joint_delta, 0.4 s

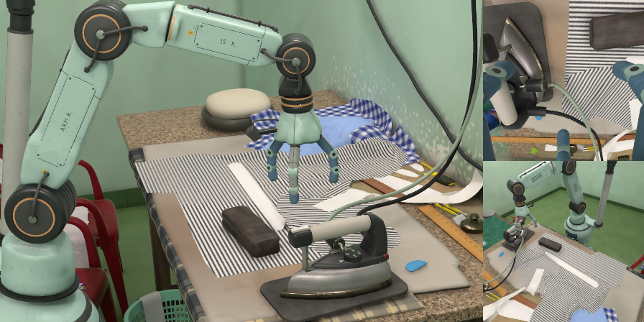R joints 16 10 87 3 72 -79, 454 -127 182, 1 -1 -100, 47 88 0, 121, tips 0 -69 147, 59 34 147, -60 34 147. Torso joints 195. Camera -3 -1497 799, 22 90 -37, 96 -26 -5

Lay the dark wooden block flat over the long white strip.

R420446586487469826501t500500500i500500500m500500500
